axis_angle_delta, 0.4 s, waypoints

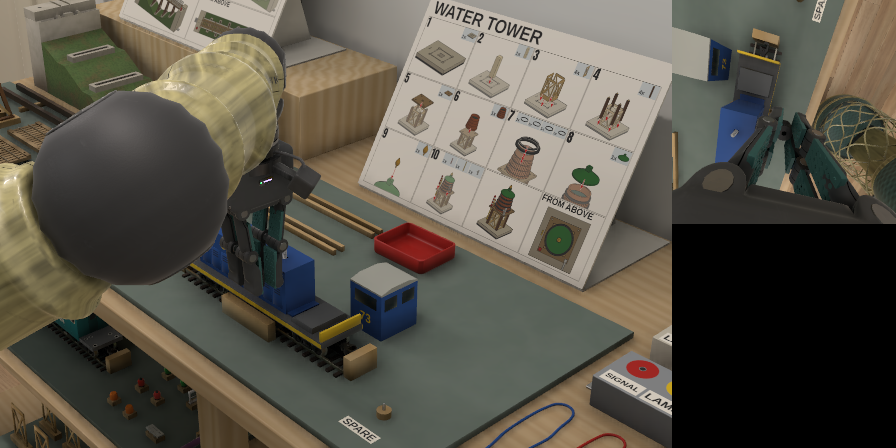R 661 39 117, 0 -1 -100, -94 -35 0, 14. Camera 393 -1005 734, 29 84 -46, 94 -33 -1

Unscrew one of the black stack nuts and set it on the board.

position: -1.4 -1.2 -4.7; rotation: 0.00 0.00 -1.00 48.2; gripper: 0.0
